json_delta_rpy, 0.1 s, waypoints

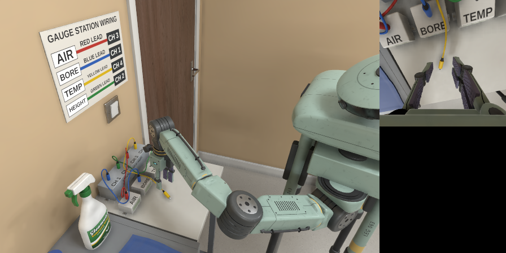R 393 -551 75, -1 -3 -100, -100 1 1, 44. Base. Camera 933 -78 780, -70 -46 -54, -55 83 0

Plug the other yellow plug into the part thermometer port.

{"arm": {"position": {"x": 1.1, "y": 0.2, "z": -4.2}, "rotation": {"roll": 0.7, "pitch": -0.3, "yaw": 0.2}}, "base": {"forward": 0.1, "left": -0.1, "turn_left": 0.0}}
